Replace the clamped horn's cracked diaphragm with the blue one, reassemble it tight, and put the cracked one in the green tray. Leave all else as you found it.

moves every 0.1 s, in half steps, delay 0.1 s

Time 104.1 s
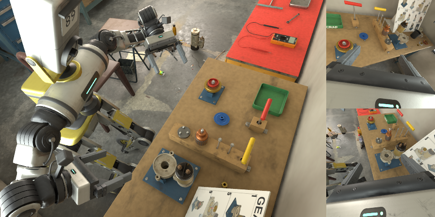C555 R455633296565558550572475435110e383659251 L496638387535551422413487452110e465665479

B522499447
B518499458
B513499471
B506500484
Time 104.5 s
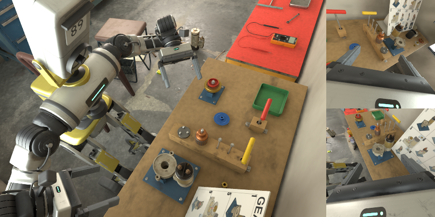C555 R451633285571558539561475425110e372659252 L505638369523551417407487466110e490665463

R501500502 L499500503
hold
hold
hold
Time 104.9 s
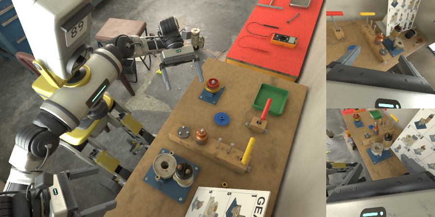C555 R451633284572558538560475424110e370659252 L506638367522551417406487468110e494665460

hold
E502500
E519501
E548502
E582504
E606505
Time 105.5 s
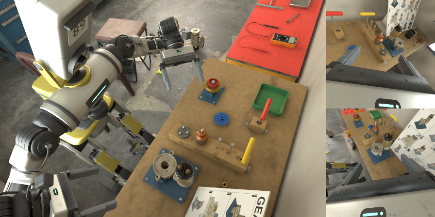C555 R451633284572558538560475424110e370659252 L506638367522551417406487468110e494665460

E612506
E598505
E567503
hold
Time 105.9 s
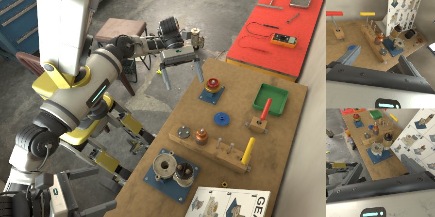C555 R451633284572558538560475424110e370659252 L506638367522551417406487468110e494665460

hold
hold
hold
hold
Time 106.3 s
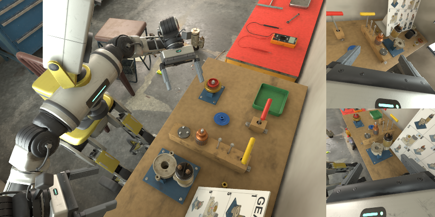C555 R451633284572558538560475424110e370659252 L506638367522551417406487468110e494665460

hold
L505498505510506490460
L512496512520516479460
L521492520535528464460
L530490528549540452460e538432493
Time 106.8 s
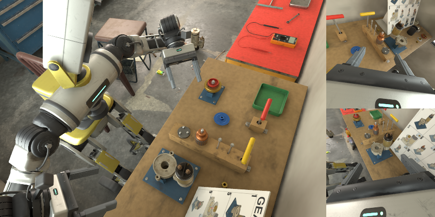C555 R451633284572558538560475424110e370659252 L507638368521556420404497472070e495661460

L533488532556548449466e543436477
L533488532555554451500e537436476
L533488530557560455500e526424490
L535488533556564459500e514416499
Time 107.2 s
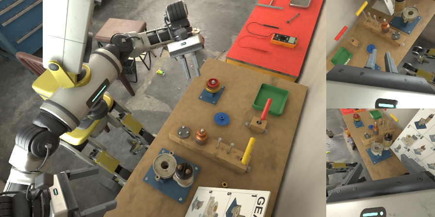C555 R451633284572558538560475424110e370659252 L514635375521576439408536513024e504647457

Re502502500 L535486533555568465500e511420494
Re504502499 L534488535554568471500e508428489
L542494540549564478500e501442496
L545502543544558483500e496454501
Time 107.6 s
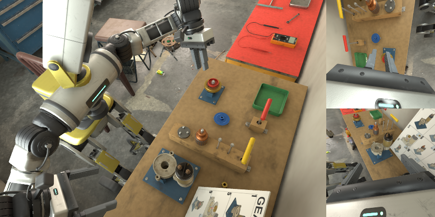C555 R451633284572558538560475424110e370659252 L522633382519592465440539570024e506630456

L542518540539552489500e493464505
L535530533534548492500e493474505
L526538525529542495500e493482507
L519540518525536496500e495486503
